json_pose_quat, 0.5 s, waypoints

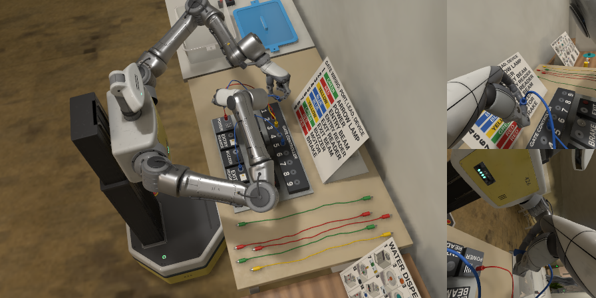R 400 33 1061, 5 56 -83, -89 39 22, 0, tips 18 39 122, 19 62 123, 7 48 68, -11 47 60. L 606 -24 1075, -7 -37 -92, -78 60 -18, 1, tips 18 -39 122, 19 -63 123, 7 -48 68, -11 -47 60. Base. Camera 315 -1079 2399, 2 56 -83, 97 -22 -13
{"right": {"position": [0.400, 0.033, 1.061], "rotation": [0.173, -0.497, 0.816, 0.238], "gripper": 0.000, "thumb": [0.018, 0.039, 0.122], "index": [0.019, 0.062, 0.123], "middle": [0.007, 0.048, 0.068], "ring": [-0.011, 0.047, 0.060]}, "left": {"position": [0.606, -0.024, 1.075], "rotation": [0.114, 0.419, -0.887, 0.157], "gripper": 0.001, "thumb": [0.018, -0.039, 0.122], "index": [0.019, -0.063, 0.123], "middle": [0.007, -0.048, 0.068], "ring": [-0.011, -0.047, 0.060]}, "base": [0.000, 0.000, 0.000]}

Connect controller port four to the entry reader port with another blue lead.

{"right": {"position": [0.399, 0.023, 0.958], "rotation": [0.289, -0.585, 0.707, 0.274], "thumb": [0.020, 0.061, 0.112], "index": [0.023, 0.041, 0.111], "ring": [-0.011, 0.046, 0.060]}, "left": {"position": [0.598, -0.045, 0.962], "rotation": [0.248, 0.496, -0.812, 0.182], "gripper": 0.000, "thumb": [0.020, -0.063, 0.111], "index": [0.024, -0.042, 0.110]}}
